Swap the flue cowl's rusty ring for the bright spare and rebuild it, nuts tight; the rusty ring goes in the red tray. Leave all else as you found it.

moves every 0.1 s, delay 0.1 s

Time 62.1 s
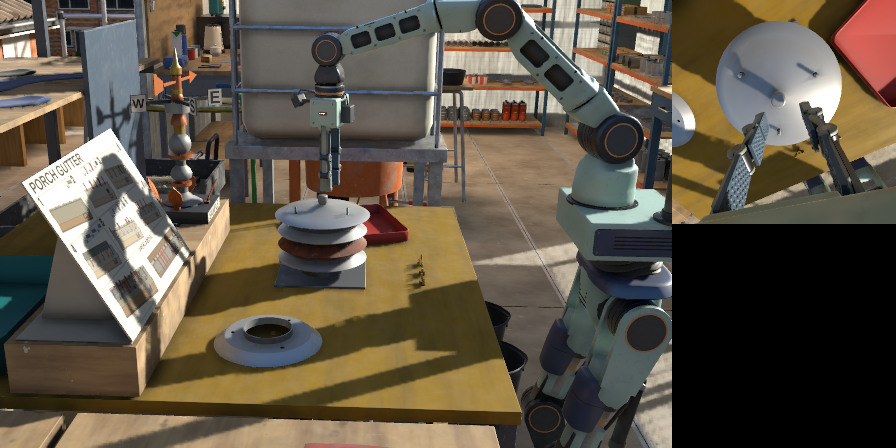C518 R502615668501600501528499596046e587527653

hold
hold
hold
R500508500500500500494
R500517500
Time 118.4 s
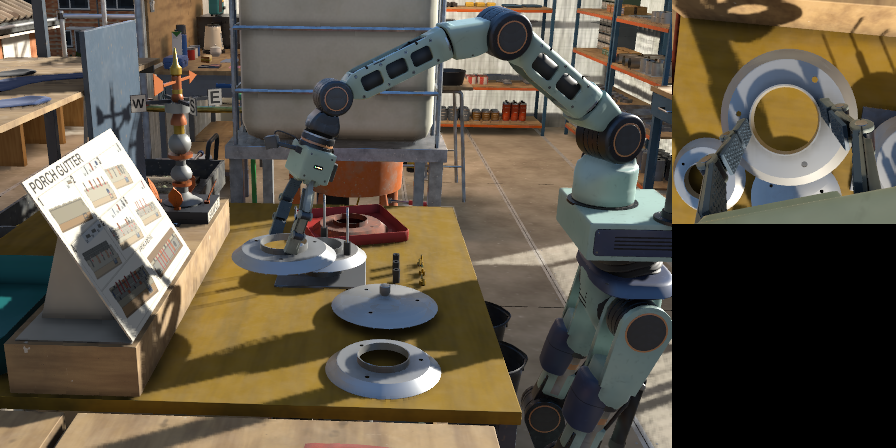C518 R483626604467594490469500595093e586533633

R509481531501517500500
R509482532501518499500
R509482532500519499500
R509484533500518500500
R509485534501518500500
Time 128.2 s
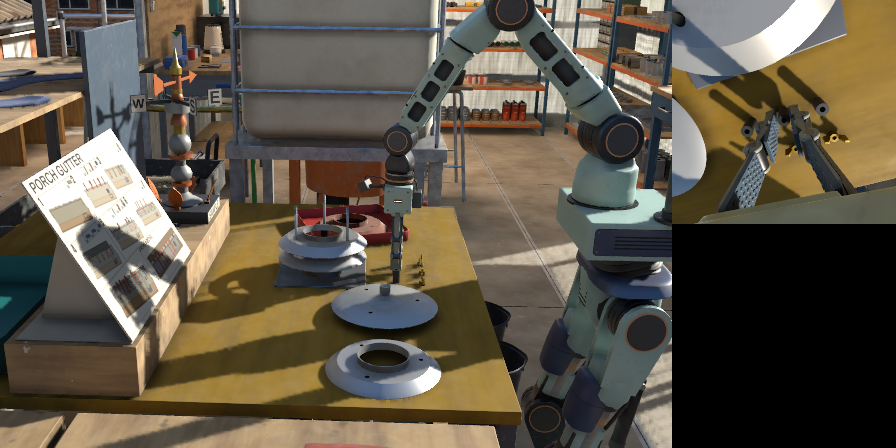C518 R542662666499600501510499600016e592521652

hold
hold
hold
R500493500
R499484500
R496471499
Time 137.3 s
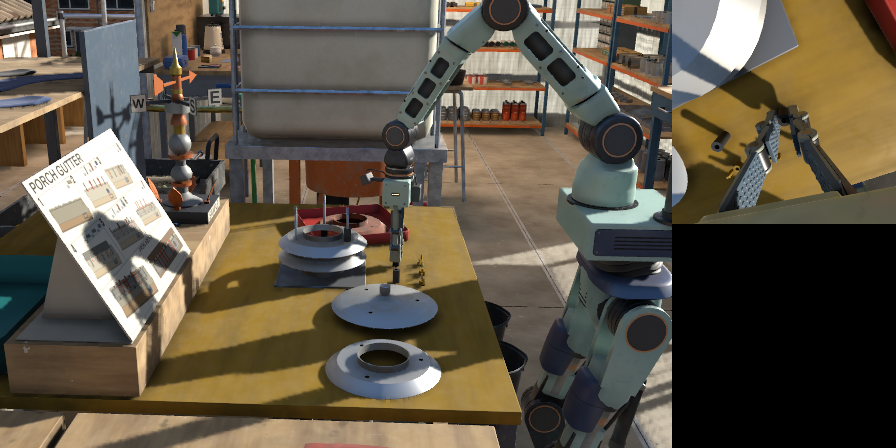C518 R542661678500600501520500598015e592521658

R492454500
R486448502
R480448503
R475451504
R471453505
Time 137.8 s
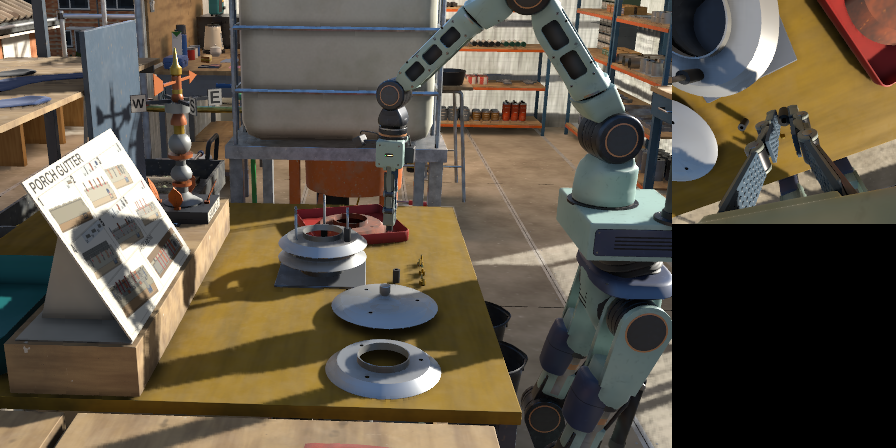C518 R537637679499600500520500598015e603513656

R466455506
R462459506
R458464506
R455470507
R454483508
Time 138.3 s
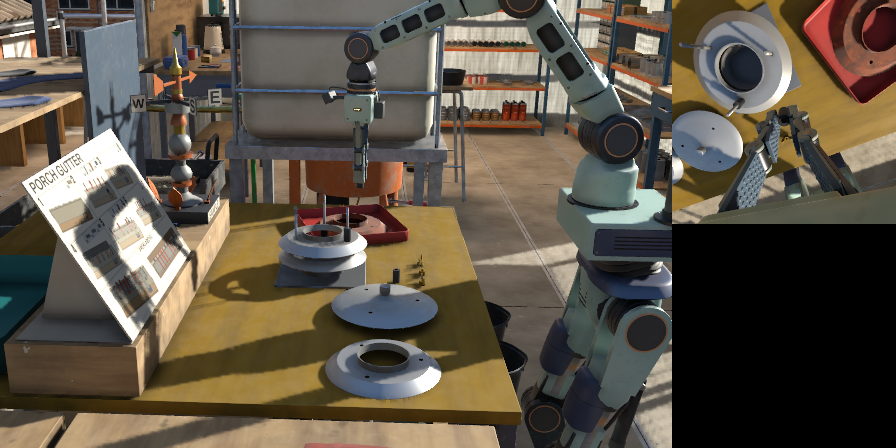C518 R518613682500600501520499598015e598516657

R456496507
R469508505
R485514503
R495510501
hold
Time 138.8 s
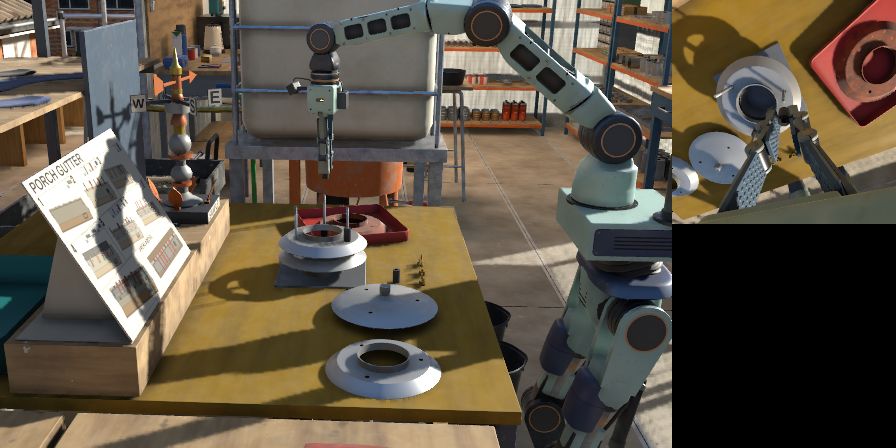C518 R500611684500600501520499598015e584529661

hold
hold
R500508500
R500515500
R500518500
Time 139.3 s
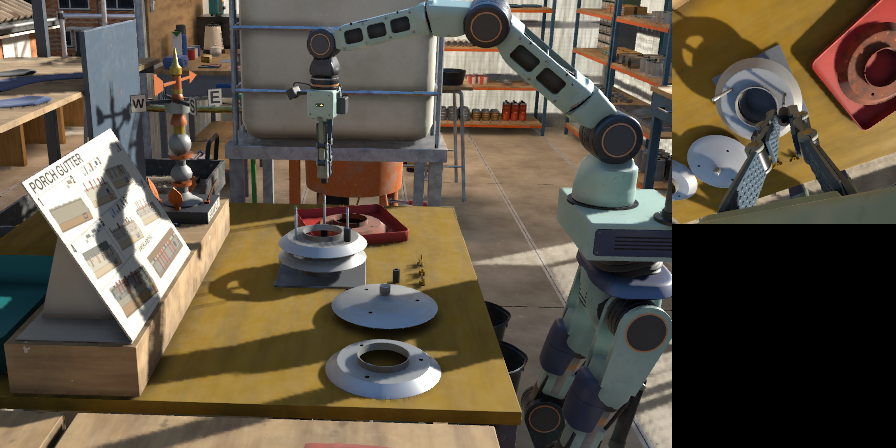C518 R500615684500600501520499598015e584530661

R500515500
R501511500
R500507500
R500505499
R500505499
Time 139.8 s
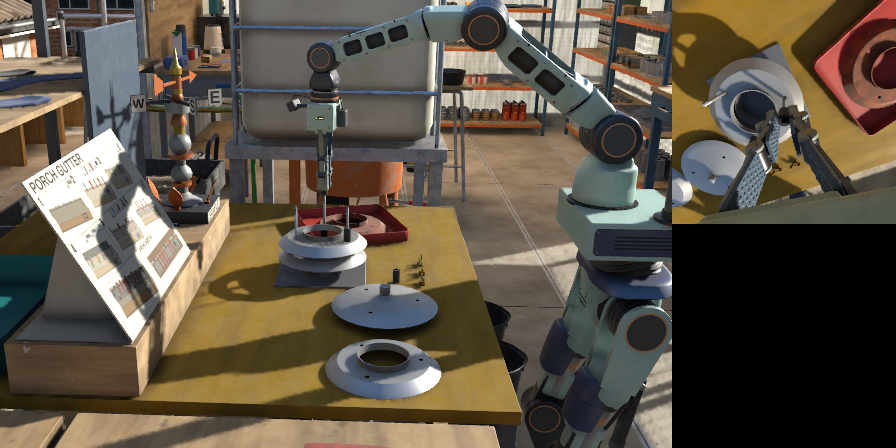C518 R500621685500600501520499598015e583531661

R500503500
hold
hold
R500500500
R500502500
R500509500
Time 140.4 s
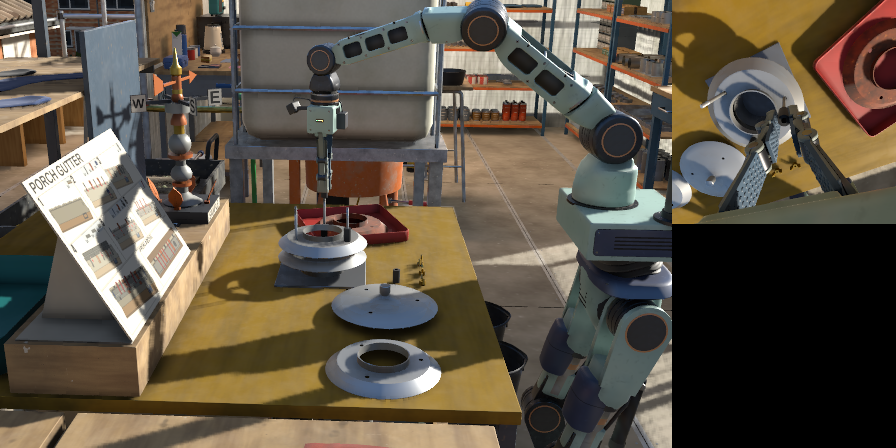C518 R500622684500600501520499598015e582531661

R500518500
R500528500
R500533500
R500530500
R500523501
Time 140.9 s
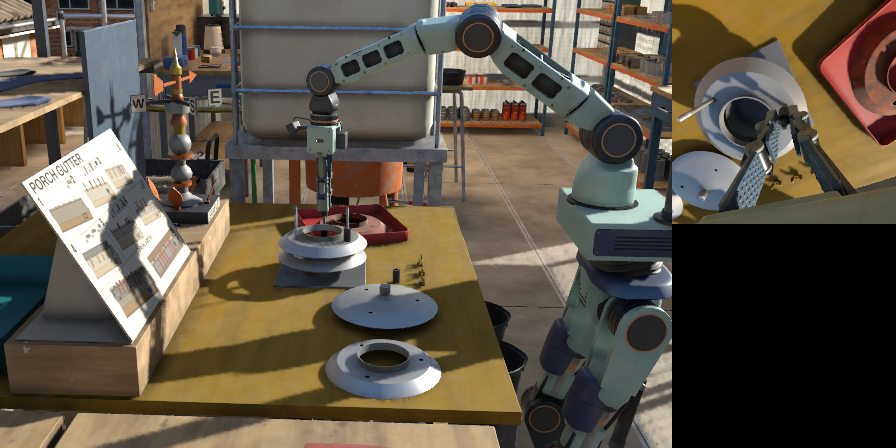C518 R500635684500600501520499598015e580535661

R500514501
R500508500
hold
R500502500500500500515
hold
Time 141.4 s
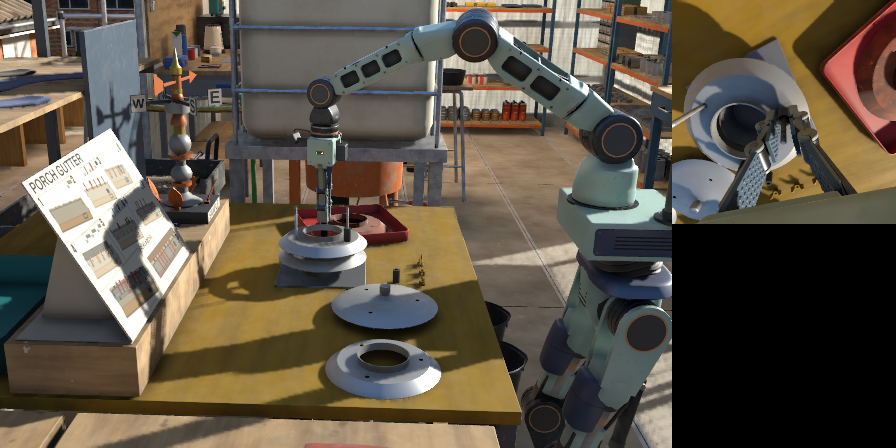C518 R500640685499600501520499598015e578537661

hold
hold
R500499499
R500493499
R500483500
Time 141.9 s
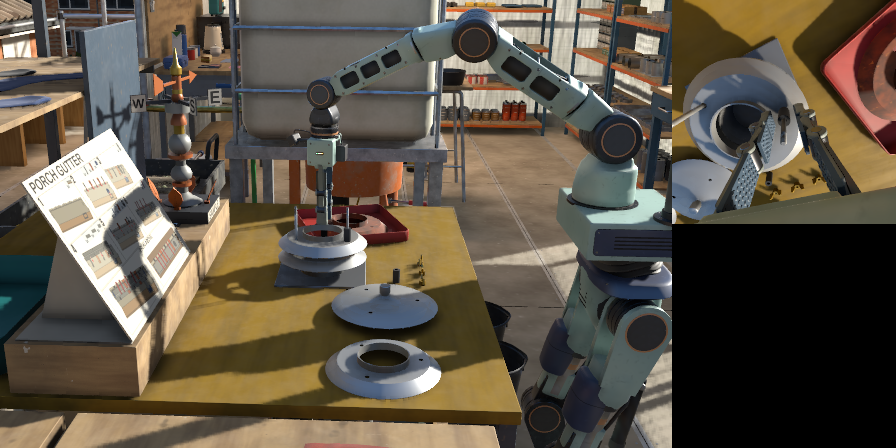C518 R500640684500600501520499598030e578537661

R500469501
R500459500e509488496
R503461497
R508469493
R520479485500499499500
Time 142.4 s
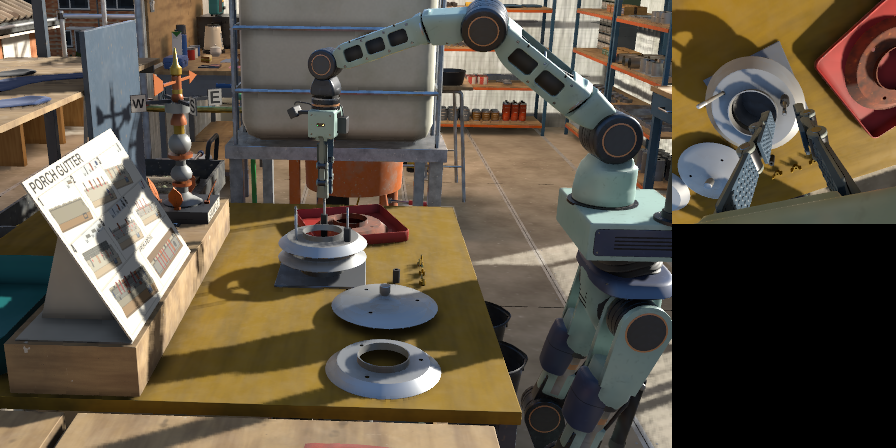C518 R501623684499600501520499598030e582531660

R532486475500497499500
R539496469500495500500
R541505468500494500500
R541515469500494499500
R538522470500495499500
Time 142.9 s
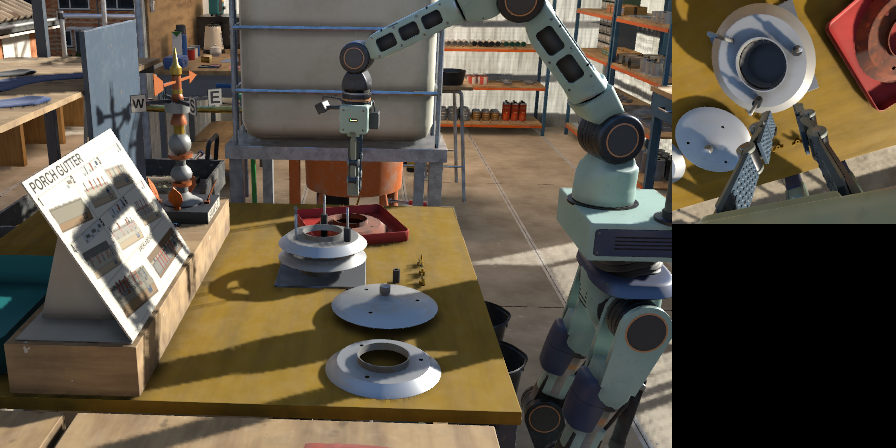C518 R519620670499600501513499599030e598517653

R534528474500495499500
R532534476500494499500
R528539479500494499500
R523543482500495499500
R517545488500496500500
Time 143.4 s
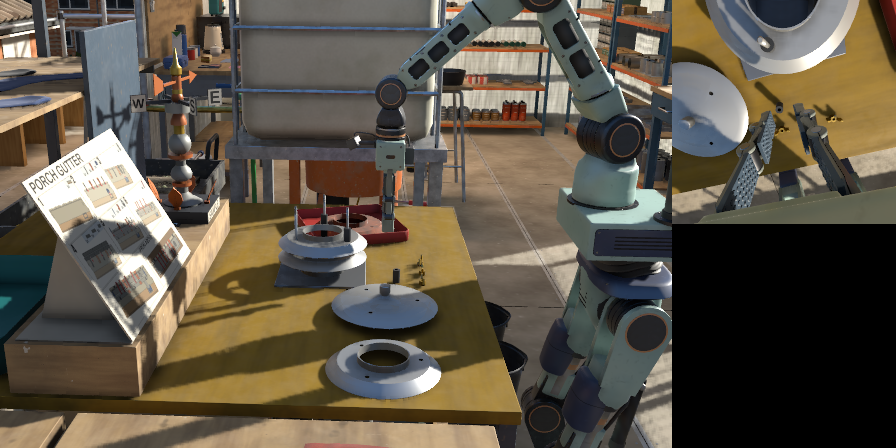C518 R537638657500600501502499600030e605512649

R512545491500497500500
R506534496
R502522499499499500500
R500510500
R500503500500500500500
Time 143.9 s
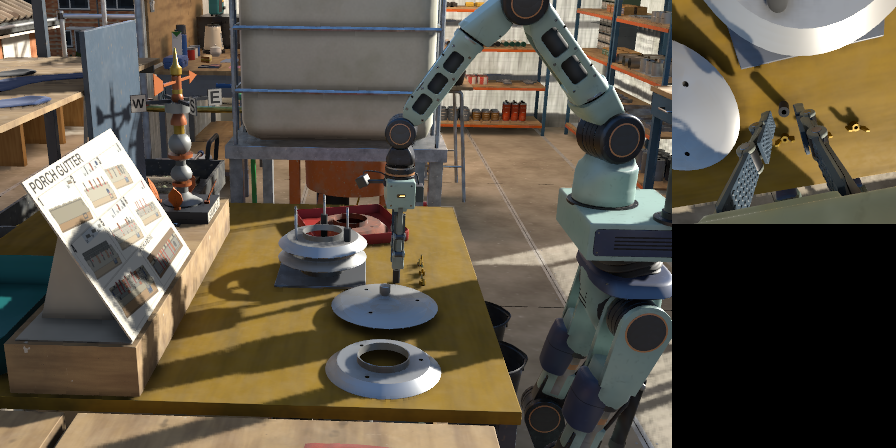C518 R541656654500600501498499600030e597518647

hold
hold
R500505501
R500510500
R500512500
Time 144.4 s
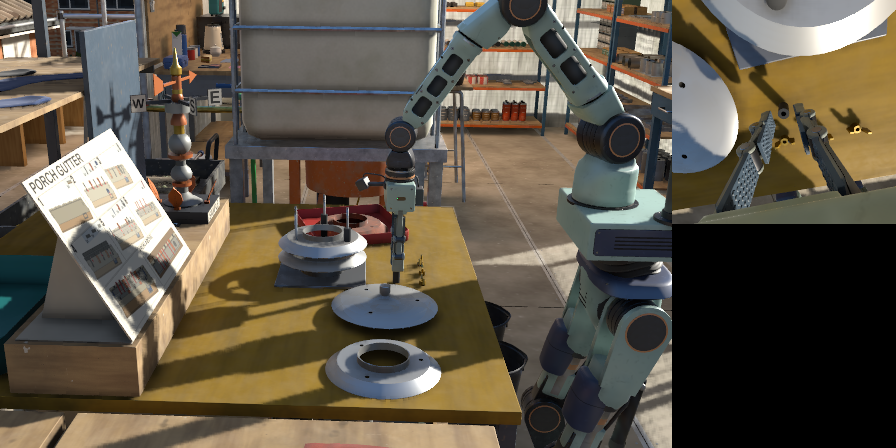C518 R541658654500600501498499600030e596519647

R499511500
R499507500
R500504500
R500502500
hold
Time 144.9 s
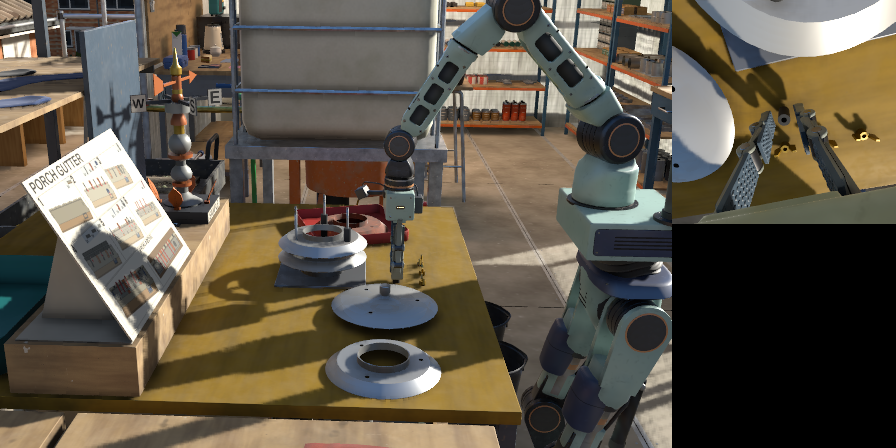C518 R541662654500600501498499600030e593521647

hold
R500500500500500500477
hold
hold
hold
hold
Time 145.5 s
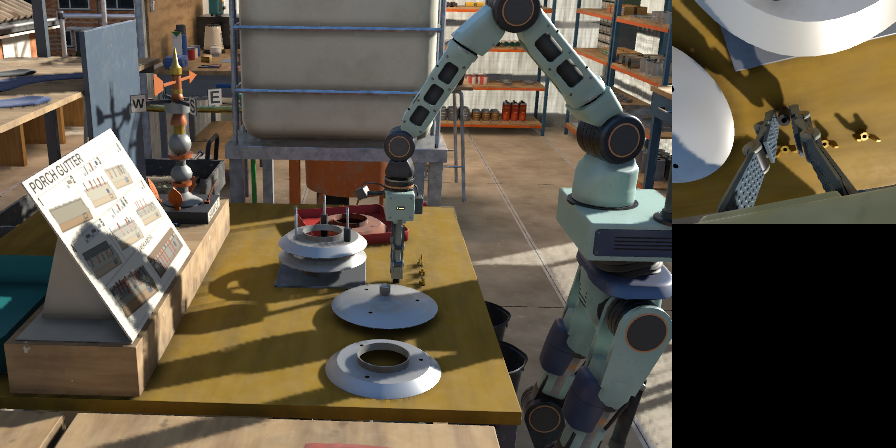C518 R541662654500600501498499600016e593521647

hold
hold
hold
R500492500
R500481500
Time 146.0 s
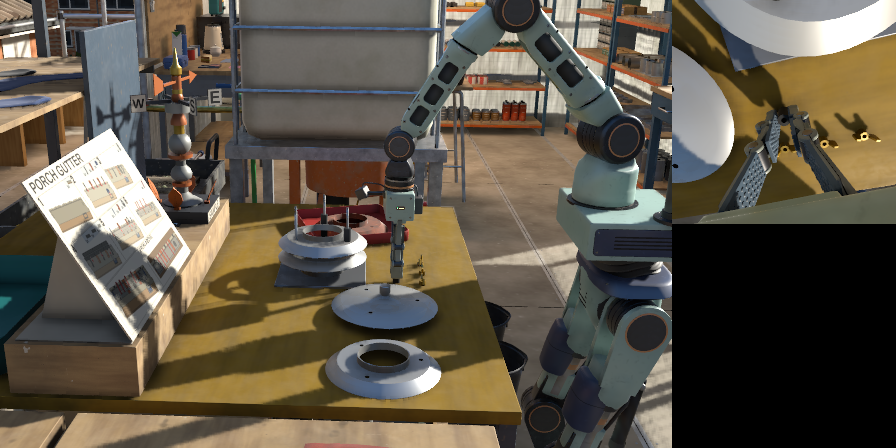C518 R541662654500600501498499600015e593521647

R497465500
R493453501
R487448501e522484499
R482449502500501499500
R475451502500502499500
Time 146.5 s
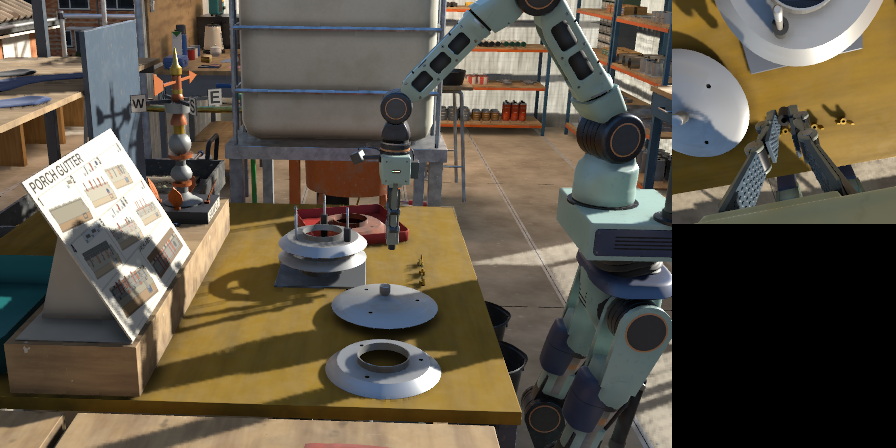C518 R537640654500600501499499600015e603513647

R470453504
R466457505500501500500
R461460506500501500500
R456466506500502500500
R452472506
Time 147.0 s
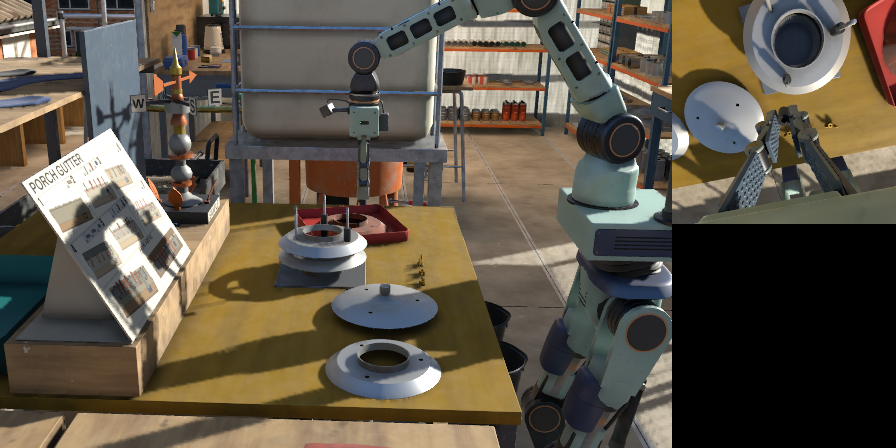C518 R519615656500600501501499600015e602514648

R449480507500501501500
R447487508500501501500
R448498508
R453508507499501501500
R466514504499501501500
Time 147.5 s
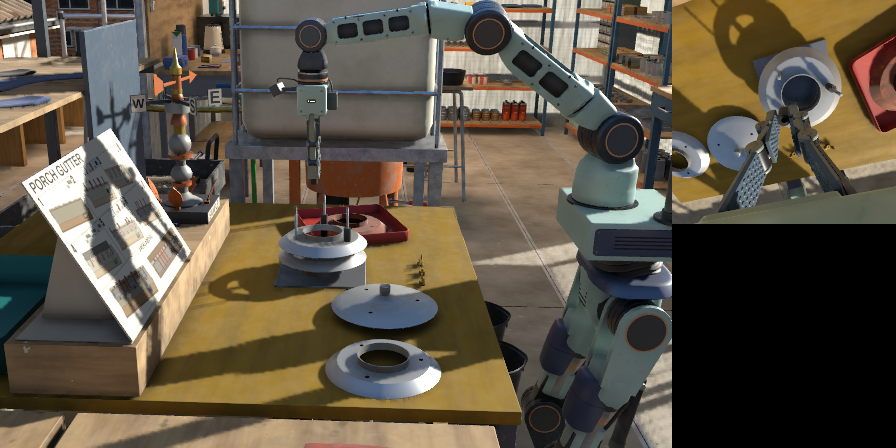C518 R492608659501600501503499600015e582532652

R481517503
R492512501
R498505500
hold
hold
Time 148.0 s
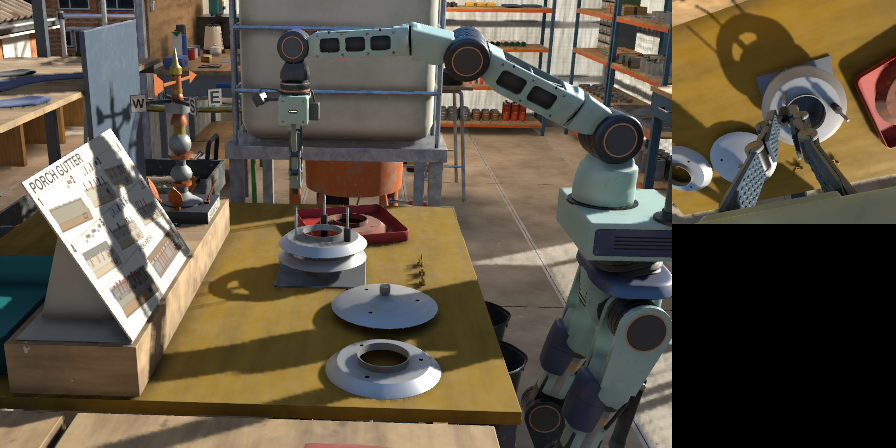C518 R485613660500600501504500600015e573546655

R500507500
R499514500
R499517500
R499515499
R500511499
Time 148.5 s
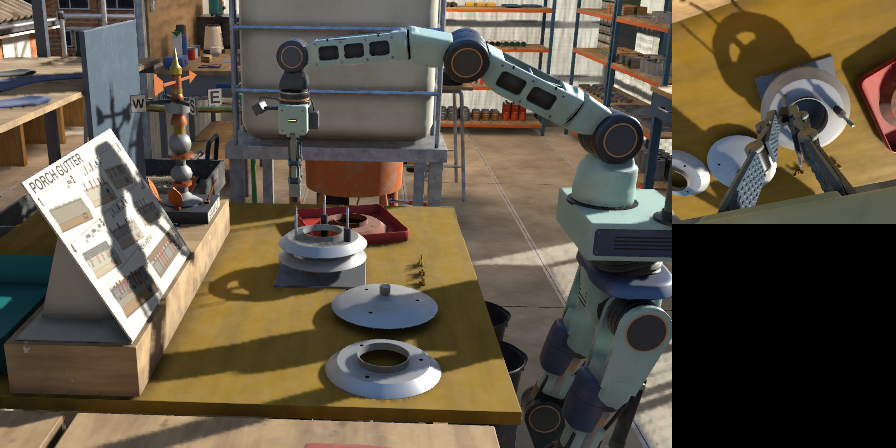C518 R485618660500600501504499600015e573546654

R500507500
R500505500
R500504500
hold
hold
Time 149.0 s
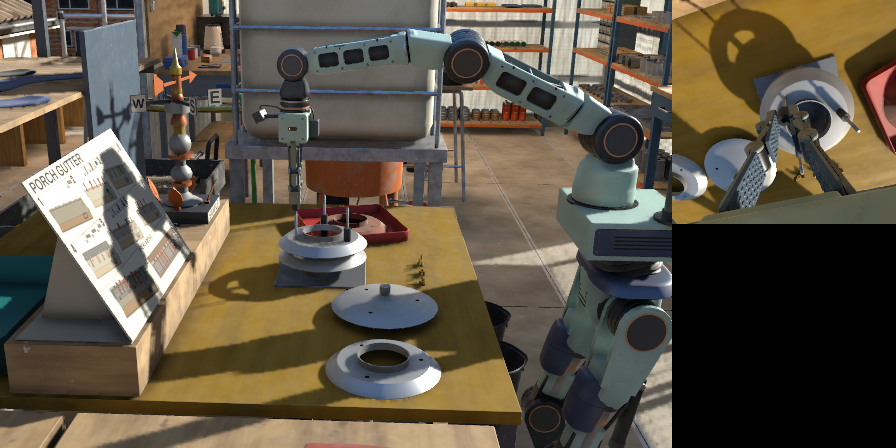C518 R485622660500600501504499600015e573547654

hold
R500509500
R500519500
R500529500
R500534500
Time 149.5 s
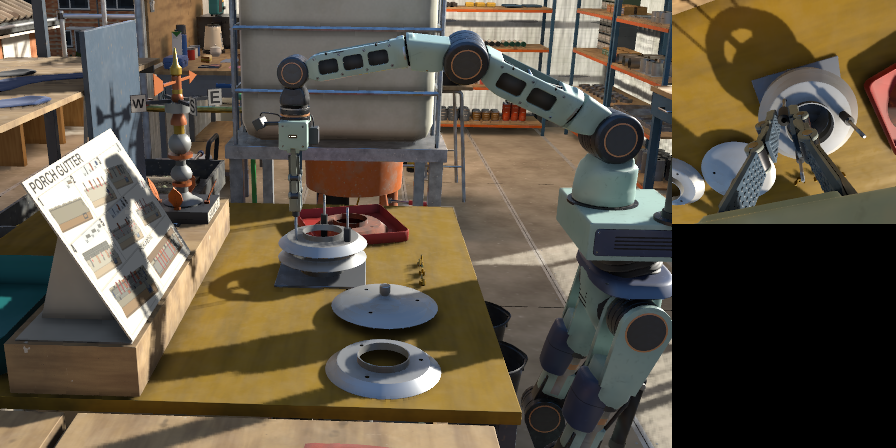C518 R485627660500600501504499600015e572547654

R500532500
R500523500
R500514500
R500508500
hold
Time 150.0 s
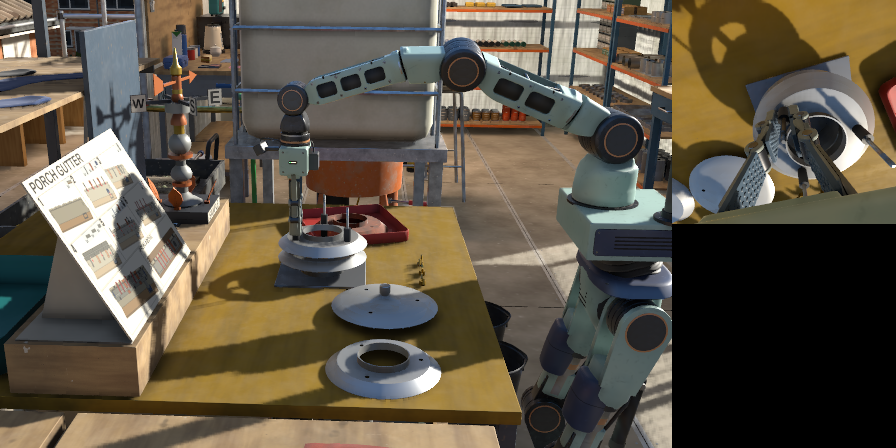C518 R485640660500600501504499600015e571551653

R500503501500500500515
hold
hold
hold
R500497500
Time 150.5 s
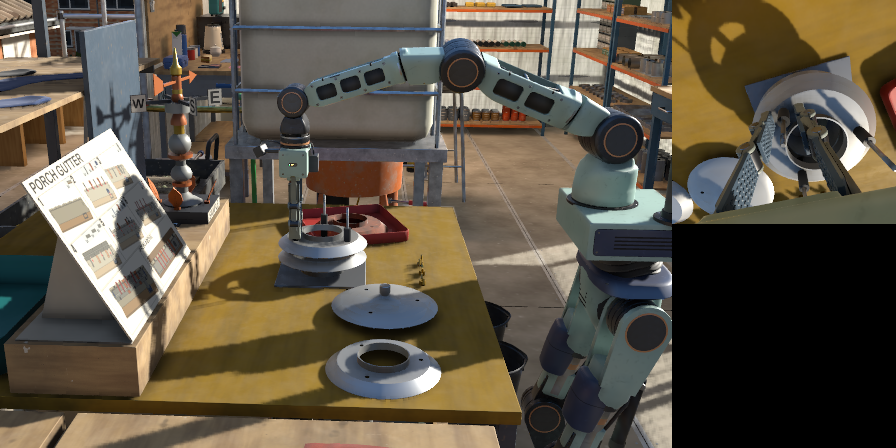C518 R485641660500600501504499600030e571551653

R500491500
R500481500
R500467500
R500459499500500500503
R502463495
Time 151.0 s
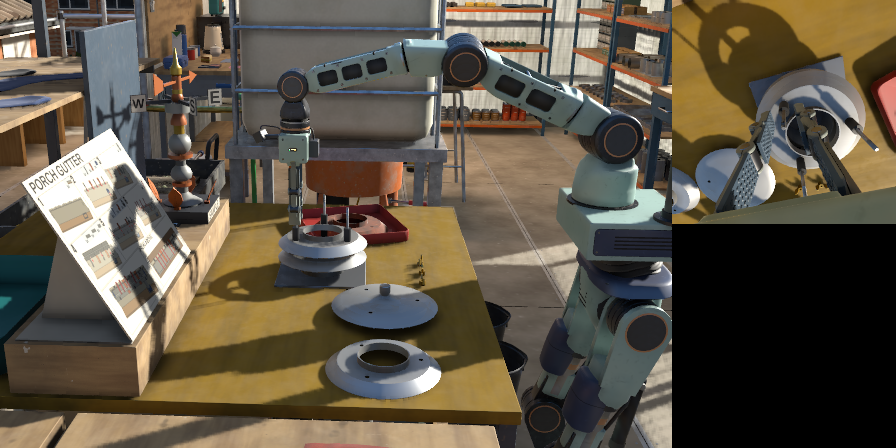C518 R485630660499600501504499600030e572549653

R506475488500499499514
R511485472500497499500e510486482
R516493458500494500517
R519498449501490500500
R521503449501486499517
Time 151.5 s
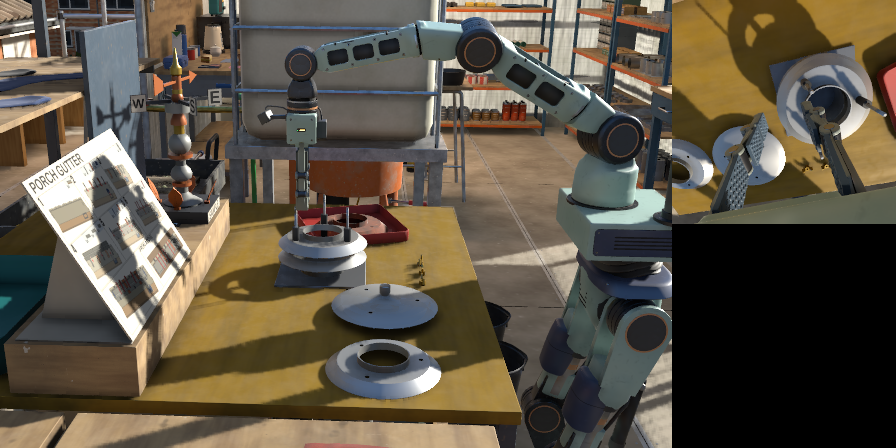C518 R490620646499600501497499600055e577540647

R521507450500484499500
R520509449499482500517
R520511449500482500500
R520512449500482500517
R520514449500482499500
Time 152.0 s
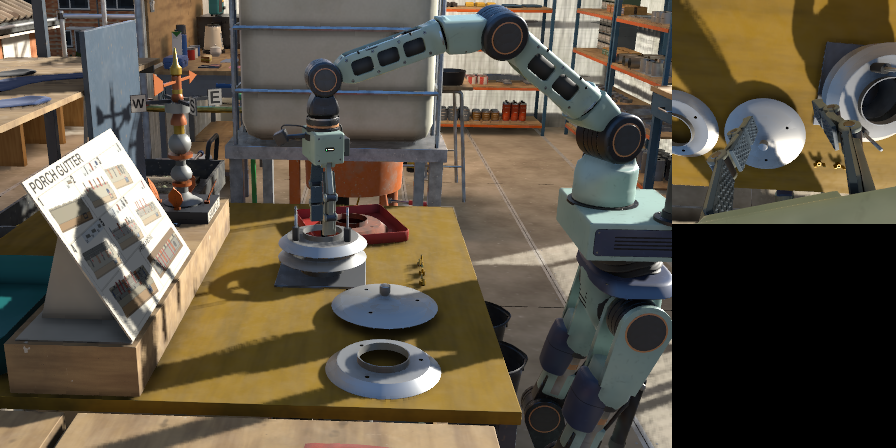C518 R502625619500600501466499594080e585533635

R520515451500482499517
R520517451499481500500
R520518452499482500517
R520519451500482500500
R519520451500482500500
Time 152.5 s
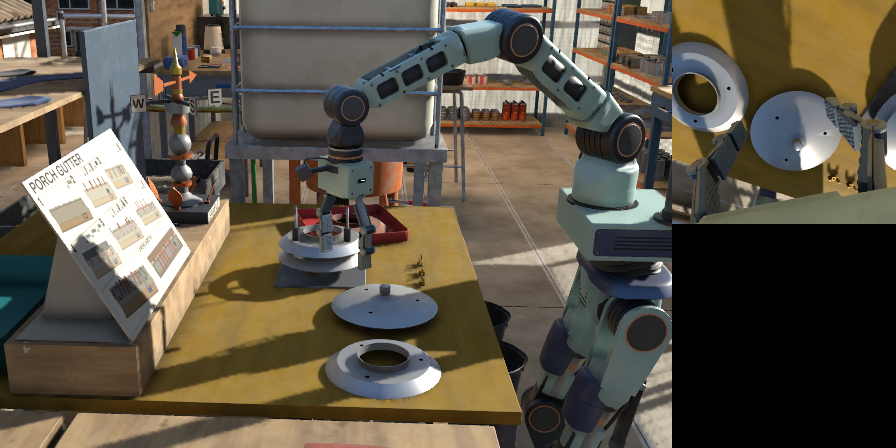C518 R513633592500600501436499577111e589534625

R519520452499482500500
R519521453499482500500
R519523453500484500500
R518524455500486500500
R517526458499490500500
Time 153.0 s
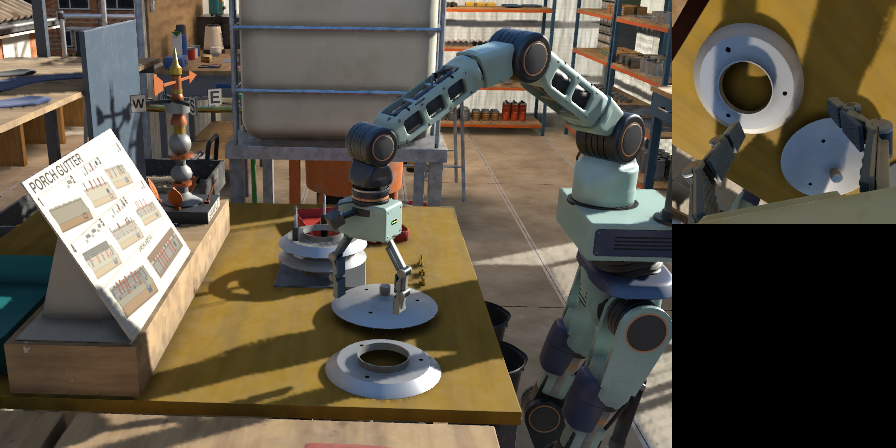C518 R523645566500600502415499553112e590542613

R514528463499494500500
R509525477
R504519491500499500500e501512491
R500510499e501505496
Re500501500
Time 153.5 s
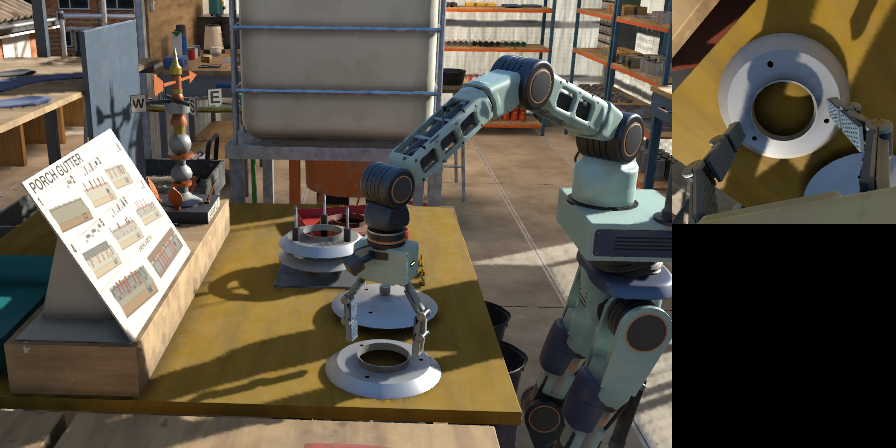C518 R529658553500600502411499545112e591553604

R499500501499500500500
hold
hold
R500503500500500500497
R500506500
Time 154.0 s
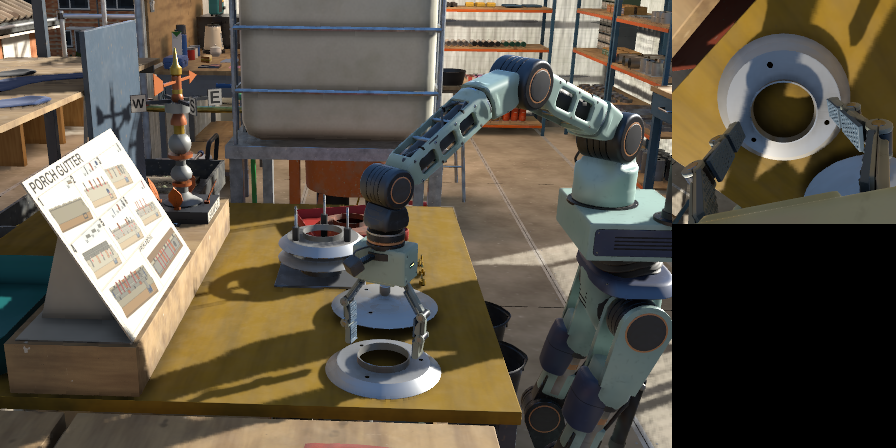C518 R528658553500600501411500545112e590553604

R500508500
R500507500
R500505500
R500504500
hold
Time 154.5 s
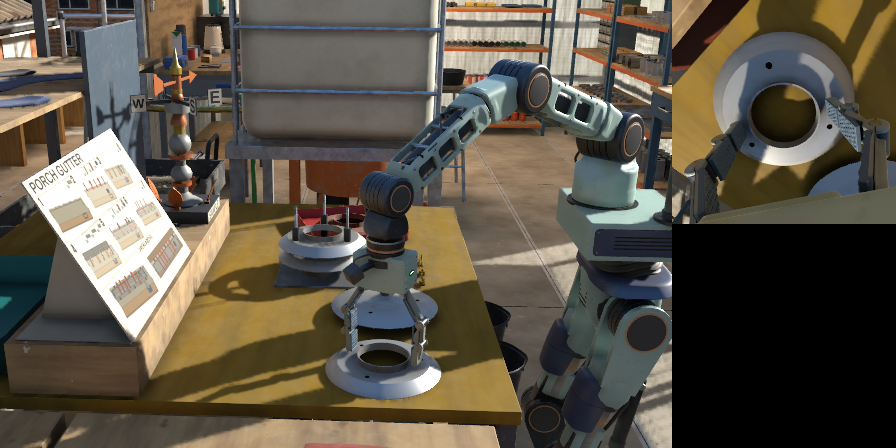C518 R528661553500600501411500545109e590555604

hold
R500500500500500500470
hold
hold
hold
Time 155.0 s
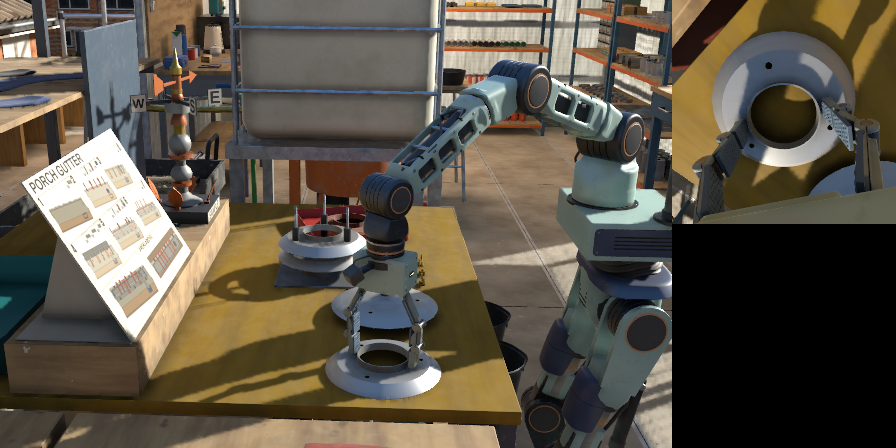C518 R529662553500600501411500545093e590555604

hold
hold
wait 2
R499491500
R499480501
R499464504
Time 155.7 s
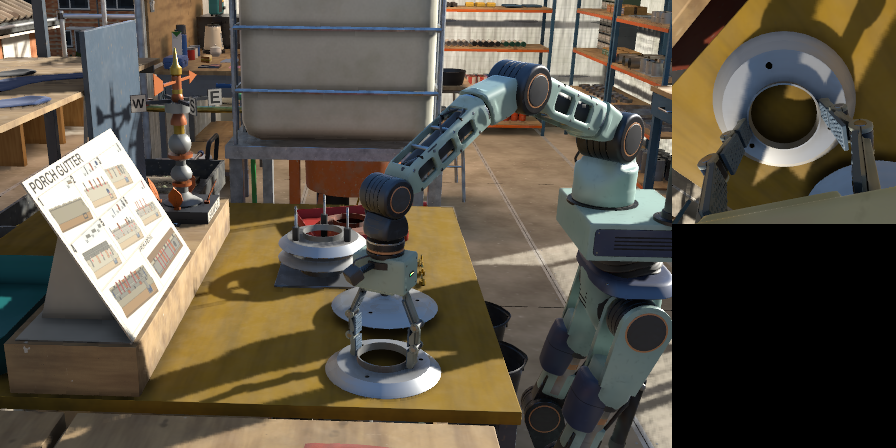C518 R528661553500600501411500545092e590555604

R499453509500502500500
R496448517500504500500
R494452526500505500500
R491457535500507500500
R490464541501508500500
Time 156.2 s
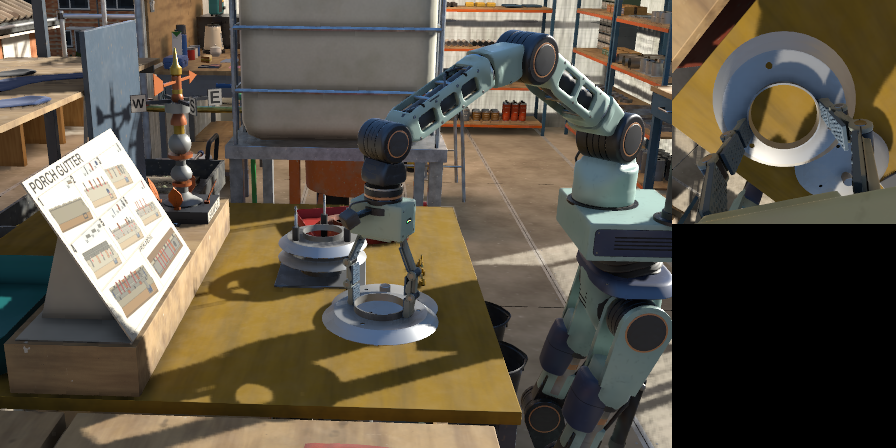C518 R527638560499600500413499549092e593540611

R489470545501508500500
R489474547500508499500
R488477549500508499500
R487480552501509500500e504485520
R487482552501509500500e503487519
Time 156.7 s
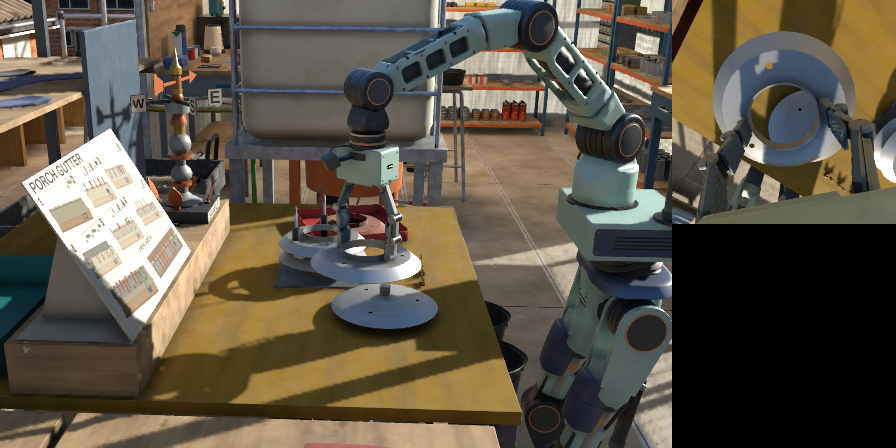C518 R520622585500600500422500562092e595528624

R488484552500508500500e501489520
R487486552500508500500
R487487553501509500500
R487488552501509500500
R487490554500509501500
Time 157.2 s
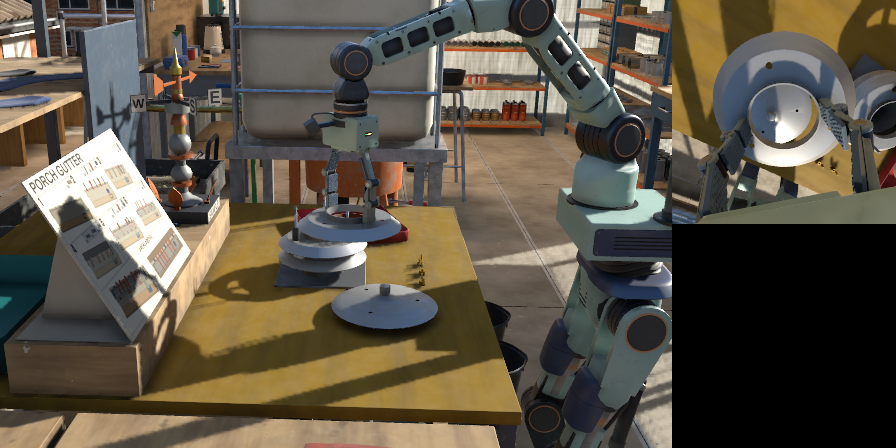C518 R513614613500600501433500574092e595523635

R487491553500508500500
R487492553500508500500
R487495553501508500500
R487497555501508501500
R487501554500507501500
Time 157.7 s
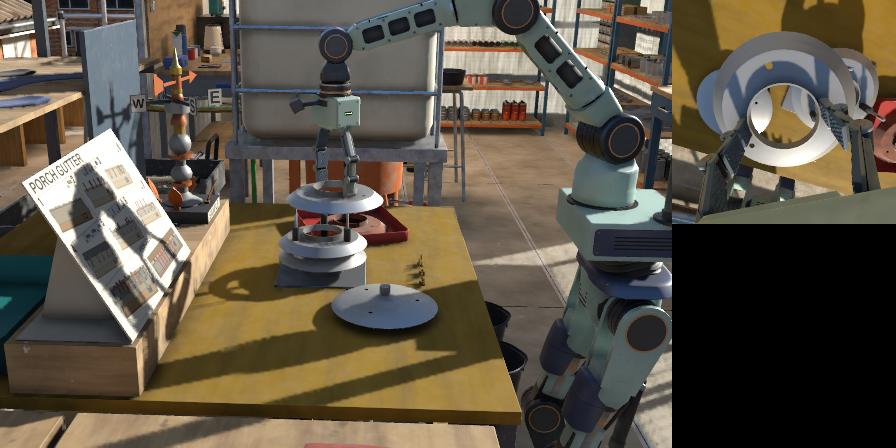C518 R506610642500600501445500584092e592523646

R487506552500505500500
R489514542501503500500
R493520529
R497522514
R499519504
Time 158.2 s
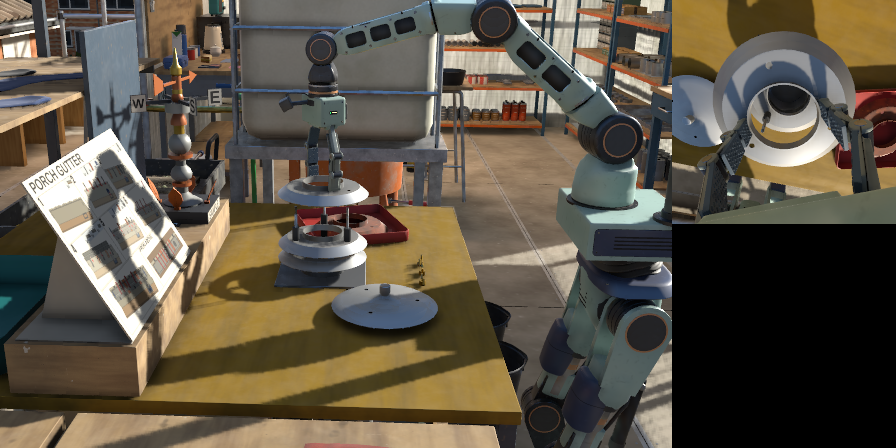C518 R500616667500600501453499588092e585528656

R500510500
hold
hold
hold
R500502500499501500500
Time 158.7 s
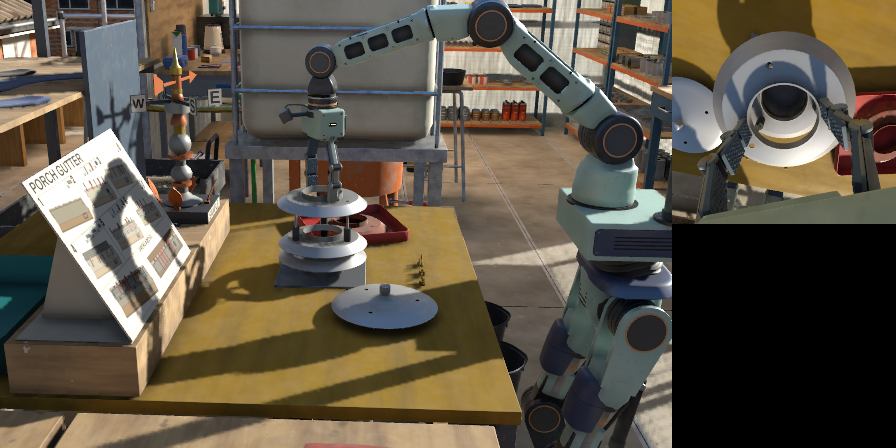C518 R499621668500600501452499588092e584529656

R501504500
R501506500
R501505500500500499500
R500504500
R500504500
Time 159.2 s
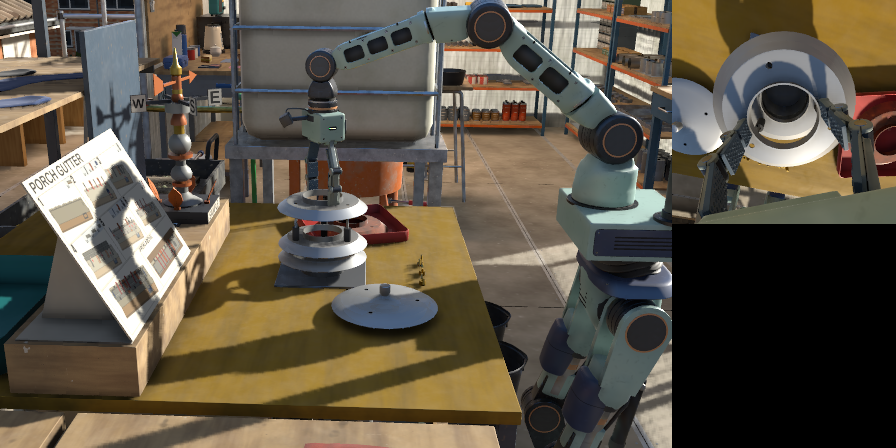C518 R500624668500600501453500588092e583530657

R501504500
R501503500
R500501500
hold
hold
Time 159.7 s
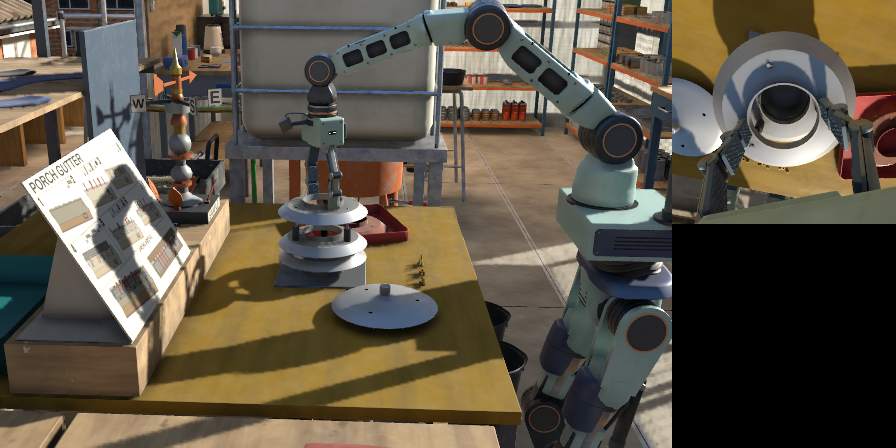C518 R500626668501600501453500588092e583531657

R500504500
R500509500
R500516500
R500520500
R500518500
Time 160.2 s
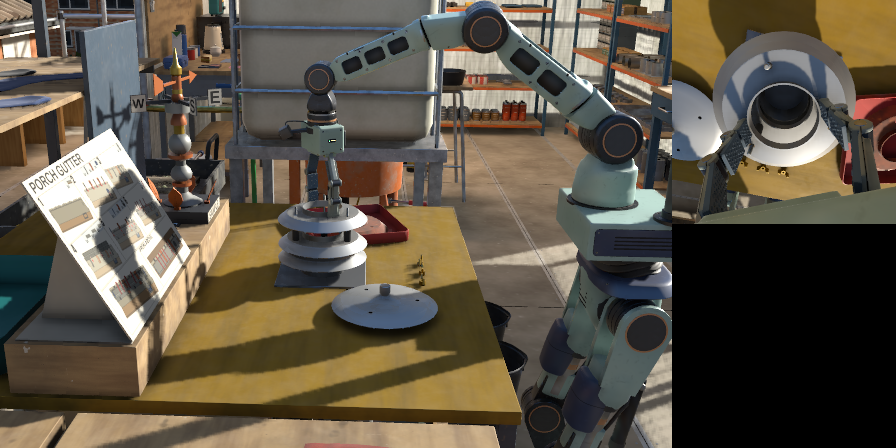C518 R500631668501600501453500588092e582532657

R501512500
R501507500
R500505500
hold
R500503500500500500518
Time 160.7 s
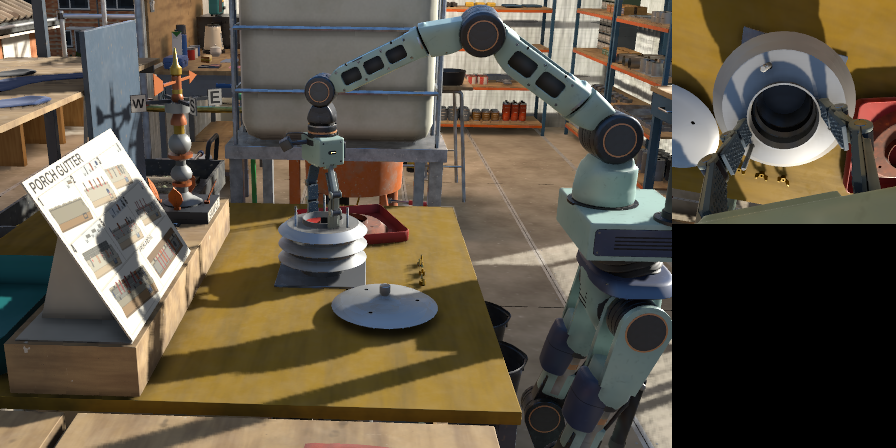C518 R500636668501600501453500588092e580534657

hold
hold
hold
R500498500
R500492500
